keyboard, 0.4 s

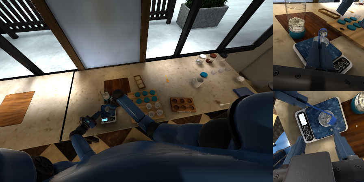R -215 763 329, -42 91 0, -1 0 100, 66. L -320 817 297, 50 26 83, 85 2 -52, 6. Base. Head -10 57. Camera 922, 0 84 54, 100 0 0

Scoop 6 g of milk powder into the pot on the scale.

L> d1 r9 w1 k5 j4 x6
